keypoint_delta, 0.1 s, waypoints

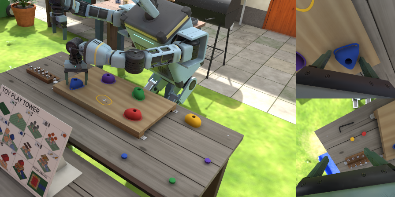R -456 683 1674, 0 100 0, 68 0 -73, 110. L -302 824 1381, 0 100 0, -99 0 -14, 87. Base. Camera 1684, 5 54 84, 100 -9 0

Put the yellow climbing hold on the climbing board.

R501501500500499501498499499 L511463496505500500492500499 B500500500
